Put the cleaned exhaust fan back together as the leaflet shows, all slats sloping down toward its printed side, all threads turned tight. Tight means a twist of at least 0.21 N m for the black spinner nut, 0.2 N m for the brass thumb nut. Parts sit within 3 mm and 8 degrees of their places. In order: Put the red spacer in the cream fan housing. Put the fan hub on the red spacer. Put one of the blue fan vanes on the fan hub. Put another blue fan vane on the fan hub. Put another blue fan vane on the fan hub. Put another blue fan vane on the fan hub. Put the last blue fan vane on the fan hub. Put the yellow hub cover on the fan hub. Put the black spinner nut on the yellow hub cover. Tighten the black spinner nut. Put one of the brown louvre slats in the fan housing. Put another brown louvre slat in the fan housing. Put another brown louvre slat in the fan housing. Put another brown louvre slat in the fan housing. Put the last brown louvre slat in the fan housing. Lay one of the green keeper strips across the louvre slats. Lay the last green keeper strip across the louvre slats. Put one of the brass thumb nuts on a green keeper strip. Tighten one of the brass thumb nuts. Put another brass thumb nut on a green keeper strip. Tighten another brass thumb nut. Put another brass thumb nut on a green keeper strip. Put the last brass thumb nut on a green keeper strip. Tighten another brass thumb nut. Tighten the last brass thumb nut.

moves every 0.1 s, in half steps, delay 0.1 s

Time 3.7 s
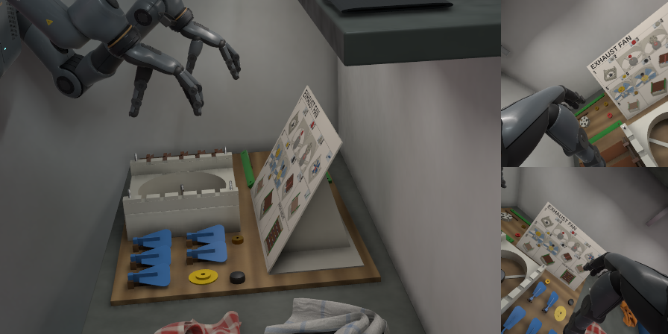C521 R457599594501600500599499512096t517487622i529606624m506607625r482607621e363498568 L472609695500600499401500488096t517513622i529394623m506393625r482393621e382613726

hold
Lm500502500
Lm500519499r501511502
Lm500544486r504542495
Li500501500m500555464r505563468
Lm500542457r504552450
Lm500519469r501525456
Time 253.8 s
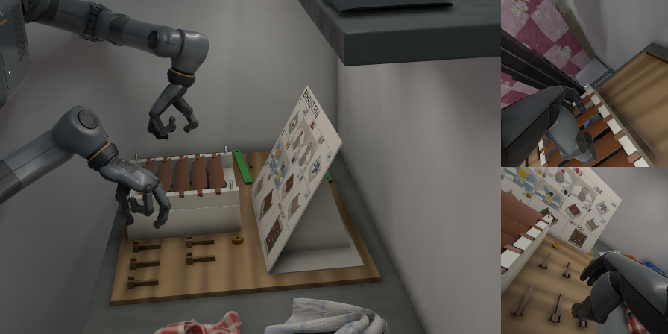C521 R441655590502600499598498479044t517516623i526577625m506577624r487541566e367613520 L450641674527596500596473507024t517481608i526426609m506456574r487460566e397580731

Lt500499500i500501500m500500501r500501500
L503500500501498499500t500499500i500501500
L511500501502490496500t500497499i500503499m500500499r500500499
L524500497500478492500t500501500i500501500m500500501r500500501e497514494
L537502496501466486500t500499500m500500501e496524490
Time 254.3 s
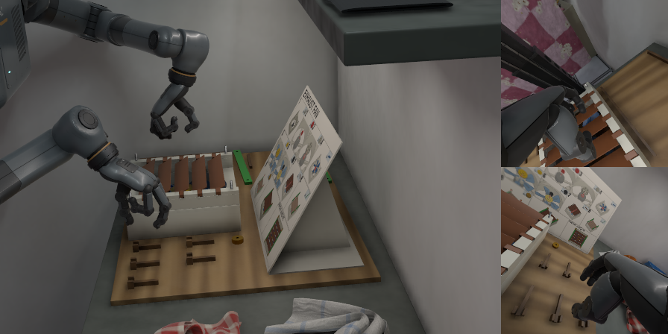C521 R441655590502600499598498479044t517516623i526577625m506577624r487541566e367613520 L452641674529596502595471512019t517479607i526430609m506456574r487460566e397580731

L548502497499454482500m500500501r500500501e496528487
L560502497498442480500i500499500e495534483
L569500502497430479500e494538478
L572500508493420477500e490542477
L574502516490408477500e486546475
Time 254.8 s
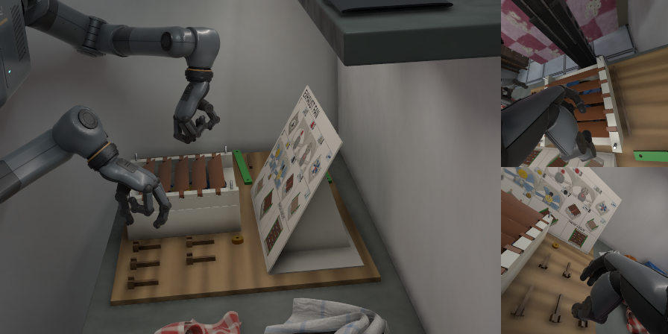C521 R441655590502600499598498479044t517516623i526577625m506577624r487541566e367613520 L470641675540589522563456564019t517478608i526429609m506456575r487460567e395591725

L574504525485400478500e483548472
L571508536480396481500e479550468
L564514547477392483500e475550463
L555522558474388486500e471550462
L545528567469390487500e468548462
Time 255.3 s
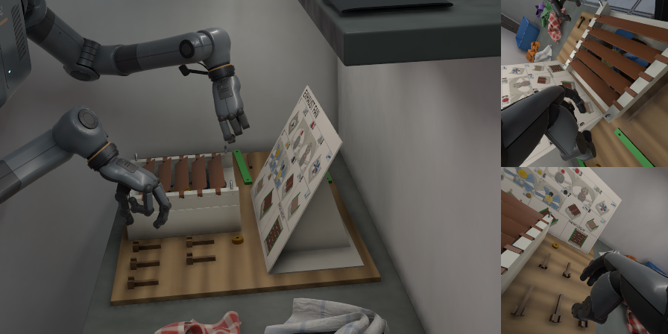C521 R441655590502600499598498479044t517516623i526577625m506577624r487541566e367613520 L487644684524590538482466592019t517478608i526429609m506456575r487460567e392601718

L532536574468394489500e466546460
L520542576469400490500e466542460
L509548578471404492500e466538460
L498548575473414492500
L488550570475424493500
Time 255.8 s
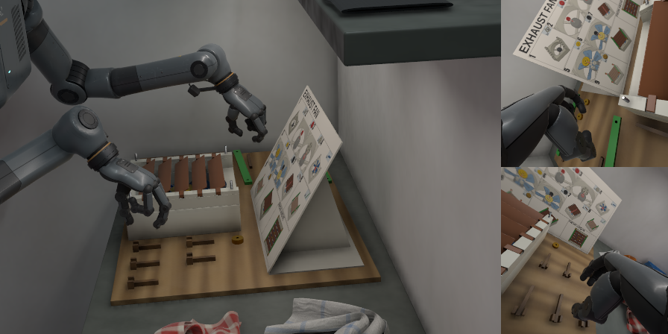C521 R441655590502600499598498479044t517516623i526577625m506577624r487541566e367613520 L493655704501598520410492543019t517478608i526429609m506456575r487460567e384613707

L483548561479434495500
L481544553483444494500
L481536542487456495500
L483526529492470497500
L489516518496482498500
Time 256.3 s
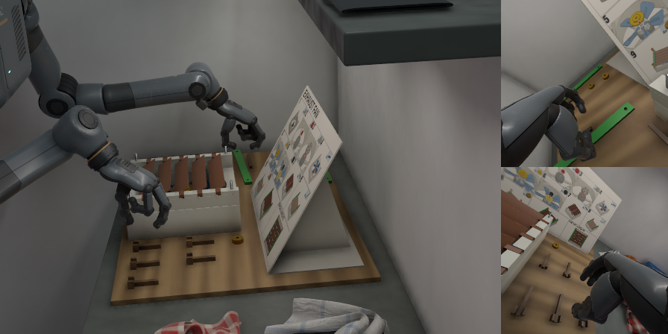C521 R441655590502600499598498479044t517516623i526577625m506577624r487541566e367613520 L488666717499600502400499491019t517478608i526429609m506456575r487460567e377618699

hold
hold
hold
L503510497
L506522497
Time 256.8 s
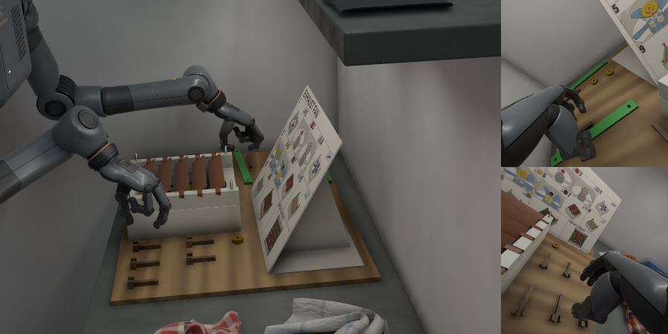C521 R441655590502600499598498479044t517516623i526577625m506577624r487541566e367613520 L488668719499600501401499486019t517478608i526429609m506456575r487460567e377619697

L504538499
L503546500
L500530500
L500510500
hold
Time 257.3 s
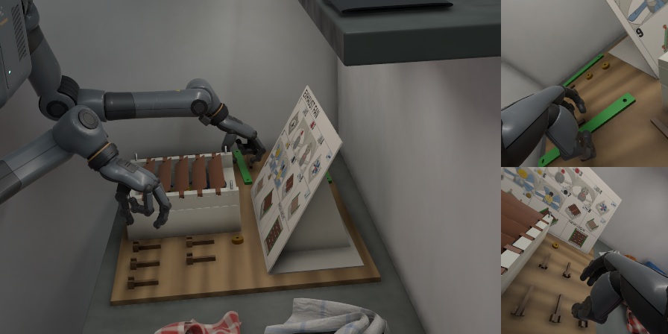C521 R441655590502600499598498479044t517516623i526577625m506577624r487541566e367613520 L488676718499600501401499486019t517478608i526429609m506456575r487460567e378619696

hold
hold
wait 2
L499512499497500500500
L497524497
L499528499
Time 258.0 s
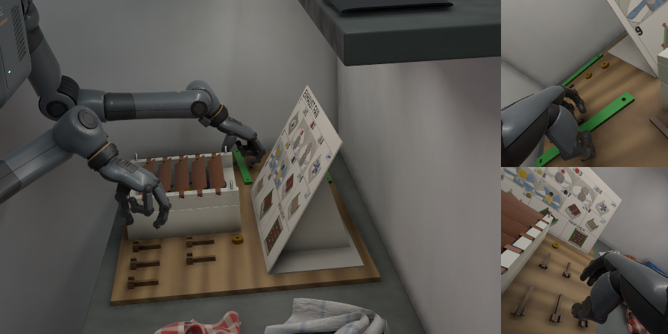C521 R441655590502600499598498479044t517516623i526577625m506577624r487541566e367613520 L488678718499600500401499486019t517478608i526429609m506456575r487460567e378619696

L501524499499500499500
L500514500
hold
hold
Lt500497500i500503500
Lt500495500i500505500
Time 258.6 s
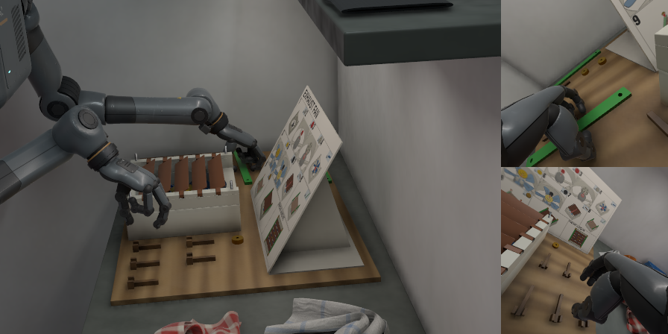C521 R441655590502600499598498479044t517516623i526577625m506577624r487541566e367613520 L488682718500600499401500486019t517478608i526429609m506456575r487460567e379620695

hold
Li500505500
Li500505500
Lt500499500i500505500
Lt500498500i500505500
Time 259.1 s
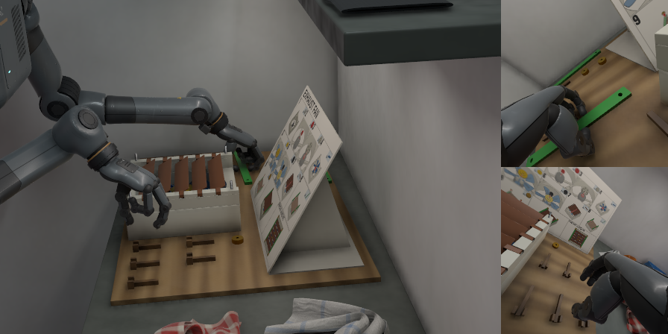C521 R441655590502600499598498479044t517516623i526577625m506577624r487541566e367613520 L488682718500600499401500486011t518473608i526436609m506456575r487460567e379620695

Lt500497500i500505500
Lt500500499i500501499
Lt500497498i500503498m500500498r500500498
Lt501494497i500505496m500500497r500500497
Lt501493498i500506497m500500497r500500497
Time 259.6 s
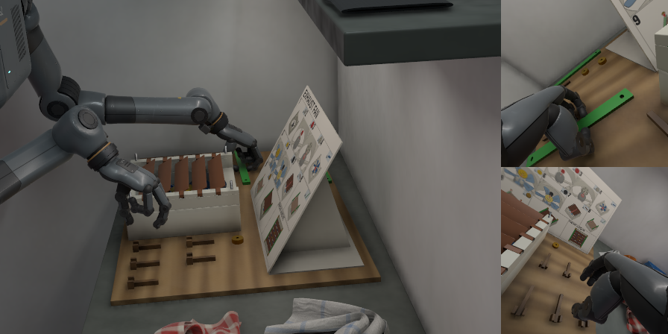C521 R441655590502600499598498479044t517516623i526577625m506577624r487541566e367613520 L488682718500600499401500486009t517473607i525439609m506456575r487460566e379620695

Lt501493498i500507497m500500497r500500497
Lm500500497r500500497
Lt501493498m500500497r500500497
Li499507497m500500497r500500497
hold
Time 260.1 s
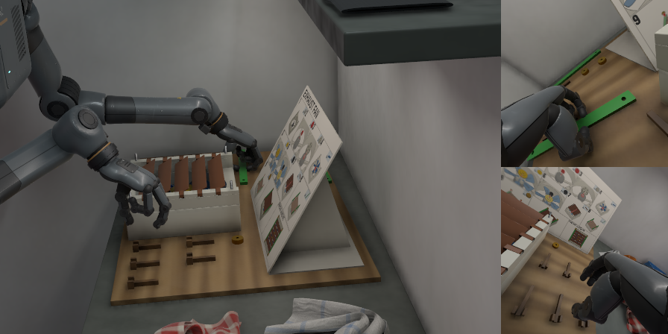C521 R441655590502600499598498479044t517516623i526577625m506577624r487541566e367613520 L488682718500600499401500486006t517471607i525440608m506456570r487460561e379620695

L500500497m500500497r500499497
L499500493
L501500489m500500497
L501500483m500500497r500499499
L501500477
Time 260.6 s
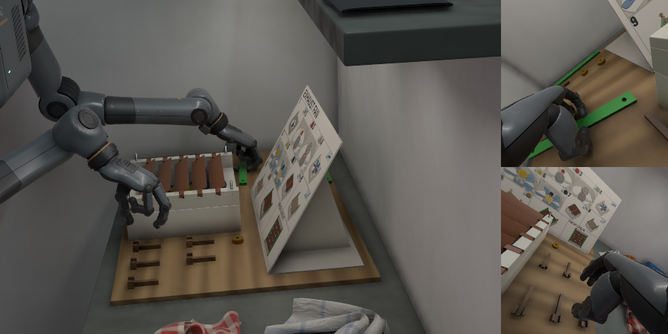C521 R441655590502600498598498479044t517516623i526577625m506577624r487541566e367613520 L488682716500600499401500486006t516471607i525440609m506456565r487459558e378620694

L500500476
L501500477
L501500483
L501500489t502495498i500506497m500499500r500499499
L499500493t501498499i500502499r500499500
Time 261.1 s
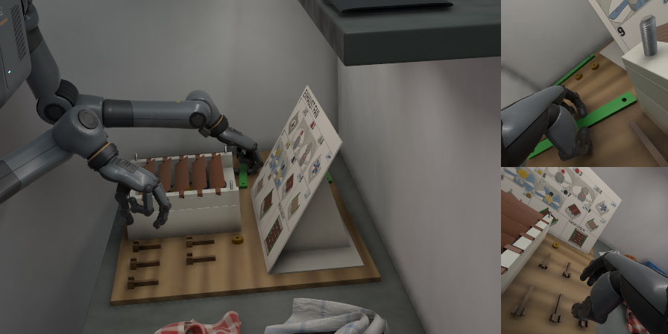C521 R441655590502600499598498479044t517516623i526577625m506577624r487541566e367613520 L488682711500600499401500486006t516471607i525440609m506456564r487458557e378621692

Lt500501500i500499500m500501500r500501500
Lt500502500i500499500m500501500r500501501
Lt500503500i500498500
Lt500503500i500498500
Lt500506500i501493500m500500502r500500501
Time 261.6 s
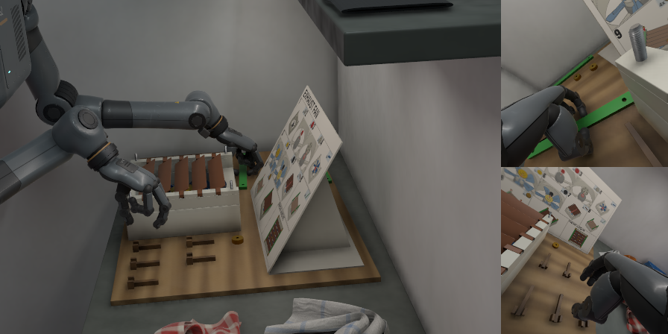C521 R441655590502600499598498479044t517516623i526577625m506577624r487541566e367613520 L488682710500600499401500486009t516473607i525438609m506456564r487458557e378621692

Lt501506500i501489500m500500506r500501505
Lt501504500i501489500r500501505
Lt501501500i501494500m500500506r500501506
Li500497500m500500506r500500505
Li500499500
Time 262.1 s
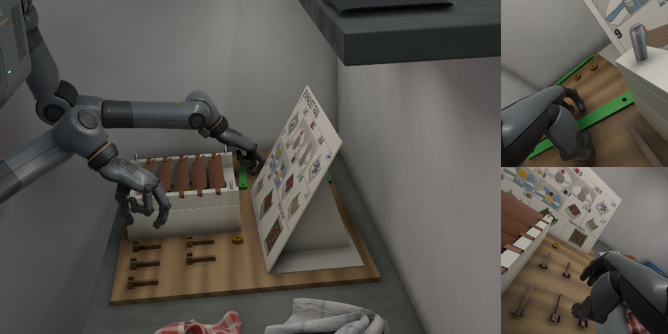C521 R441655590502600499598498479044t517516623i526577625m506577624r487541566e367613520 L488682710500600499401500486021t517479607i526427609m506456570r487460563e378621692

L500498500r500500502
Li500501500
L501498501i500502500
L500498508i500503500
L498498518
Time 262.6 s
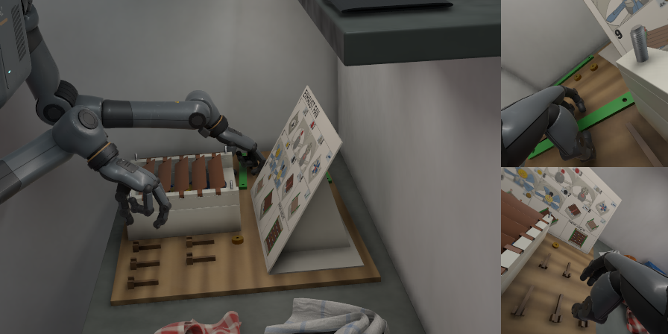C521 R441655590502600499598498479044t517516623i526577625m506577624r487541566e367613520 L488682711500600499401500486021t517479607i526427609m506456574r487460566e378621692

L496498525
L496498528
L496500525
L498500518
hold
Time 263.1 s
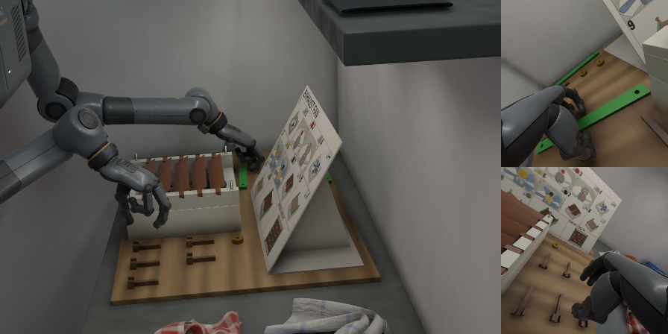C521 R441655590502600499598498479044t517516623i526577625m506577624r487541566e367613520 L487682717500600499401500486020t517479607i526429609m506456574r487460566e378620695

hold
hold
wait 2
L500504500
L501506499t500498500i500502500
Lt500496500i499504500
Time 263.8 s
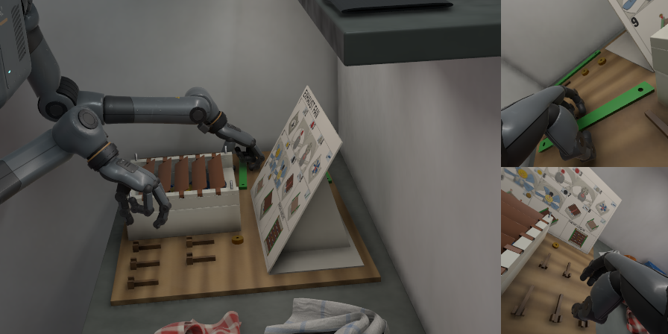C521 R441655590502600499598498479044t517516623i526577625m506577624r487541566e367613520 L487682718500600499401500486020t517479607i526429609m506456574r487460566e378620695

Li499504500
Lt500497500i500504500
Lt500498500i500504500
Lt500498500i500504500
Lt500497500i500504500
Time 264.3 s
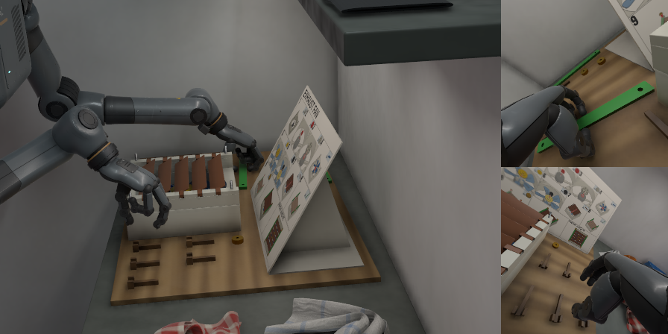C521 R441655590502600499598498479044t517516623i526577625m506577624r487541566e367613520 L488682718500600499401500486012t517474607i526435609m506456574r487460566e378620695

Lt500497500i500504500
Lt500497500i500504500
Lt500497500i500499500
Lt500499499i500502499
Lt501497498i500505497m500500497r500500498
Lt501495497i500508496r500500497
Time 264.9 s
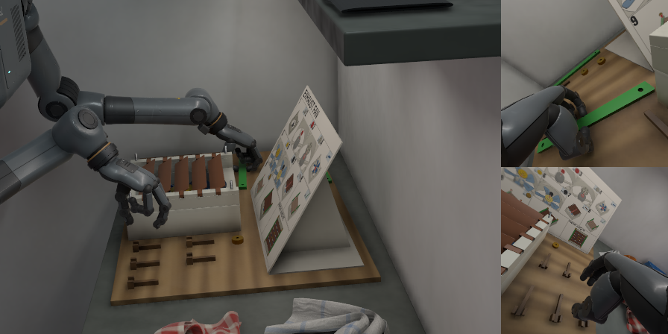C521 R441655590502600499598498479044t517516623i526577625m506577624r487541566e367613520 L488682718500600499401500486007t517471607i525438609m506456574r487460566e378620695

Lt501494498m500500497
Lt501493498i500507497m500500497r500500497
Lm500500497r500500497
Lm500500497
L500498500m500500497r500500497
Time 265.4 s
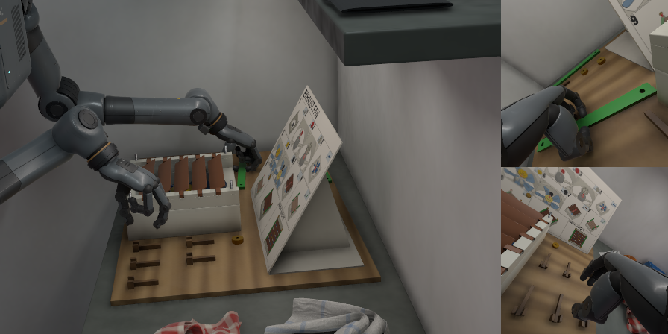C521 R441655590502600499598498479044t517516623i526577625m506577624r487541566e367613520 L488682718500600499401500486006t517471607i525440608m506456569r487460562e378620695

L500494500
L501488501m500500497r500499497
L501472504500494500500
L502454509500490500500
L502432509500488500500m500499498r500499499
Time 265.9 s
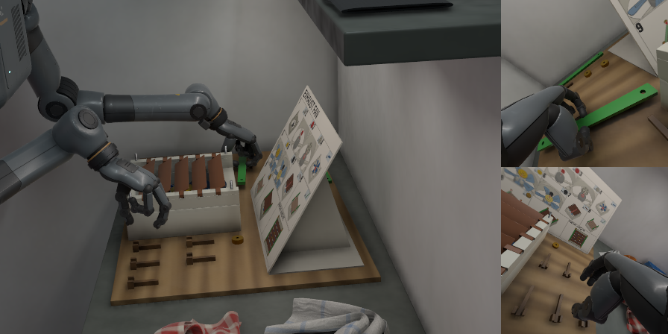C521 R441655590502600498598498479044t517516623i526577625m506577624r487541566e367613520 L488678718500600499401500483006t517471607i525440608m506456565r487459558e378620695

L502410509500488500500
L499398501500496500500
L495394494500506500500
L484396479500524500500
L473408465500542503500
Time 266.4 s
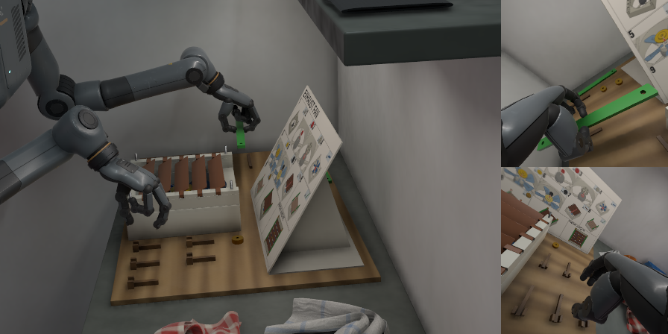C521 R441655590502600499598498479044t517516623i526577625m506577624r487541566e367613520 L487652718501600499402500482006t517470607i525440608m506455563r487458557e377619698

L457426450500562503500
L445448439499576501500
L437470433499584501500
L433490429499586501500
L430510429497586503500
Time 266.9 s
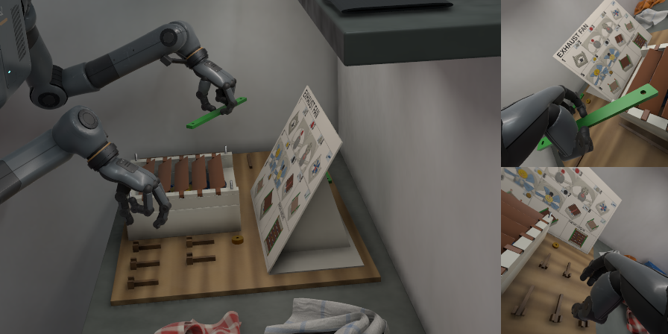C521 R441655590502600499598498479044t517516623i526577625m506577624r487541566e367613520 L473637704500600500410499544006t517470607i525440608m506455563r487458557e369615708

L431524430497584503500e479490516
L434542433497582503500e485494508
L438554435497578503500
L453552451499558501500
L468542467497540500500
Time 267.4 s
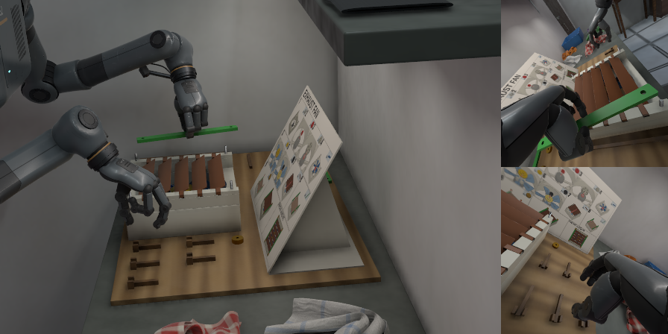C521 R441655590502600499598498479044t517516623i526577625m506577624r487541566e367613520 L455646686499600501464499593006t517470607i525440608m506455563r487458557e364612713

L481524482499522501500
hold
L500502500
hold
hold
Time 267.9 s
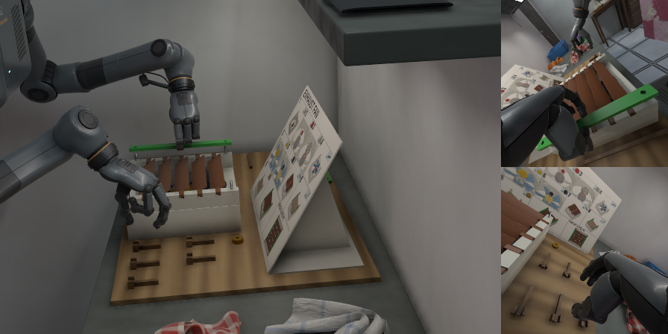C521 R441655590502600499598498479044t517516623i526577625m506577624r487541566e367613520 L452651683498600500477499597006t517470607i525440608m506455563r487458557e363612713

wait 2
L499506499499496499500
L497514497499494496500
L496518498
L499518499
L500520500
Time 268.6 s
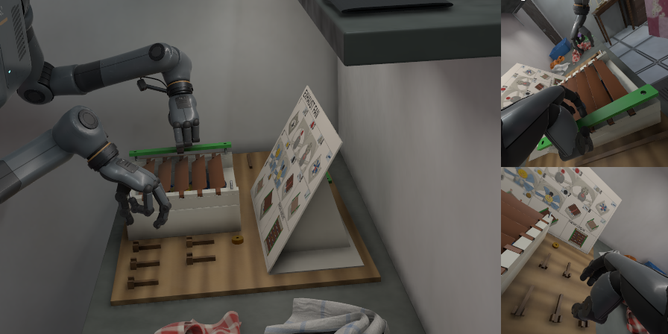C521 R441655590502600499598498479044t517516623i526577625m506577624r487541566e367613520 L452653682500600500474500597006t517470607i525440608m506455563r487458557e361613712

L500520500
L500512500
hold
hold
hold
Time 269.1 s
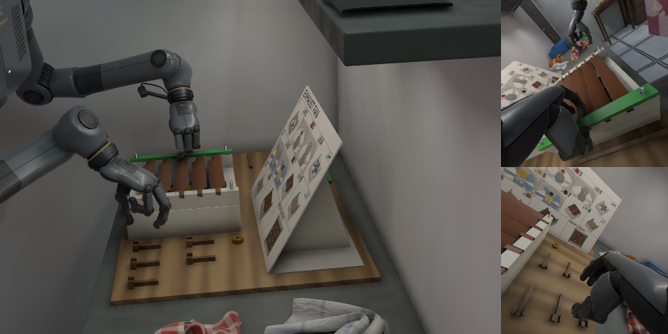C521 R441655590502600499598498479044t517516623i526577625m506577624r487541566e367613520 L452657682500600500474500597006t517470607i525440608m506455563r487458557e361613711

hold
Ri500501500m500499500
Rt500493501i501508501m500491497
Rt500483501i502518501m500475480
Rt500476499i502524499m500469461
Rt501478497i502518498m500479461
Rt500486498i501511498m500491474
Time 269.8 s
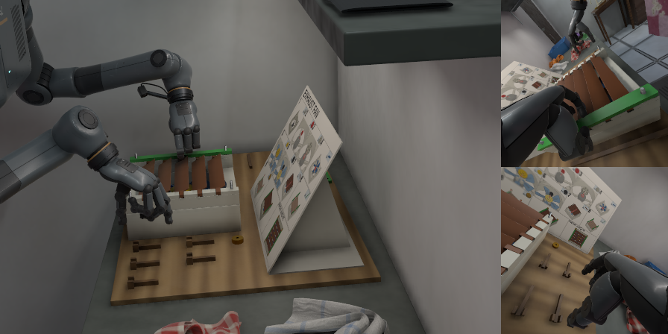C521 R441655590502600499598498479059t517497624i528598625m506548595r487541566e367613520 L452657682500600500474500597006t517470607i525440608m506455563r487458557e361613711

Rm500499488
Rm500499494
hold
R510492505t500505501i499495501 Lt501497499i500504498
R526482514t500510502i499489502m500500499 Lt499500500i500501500
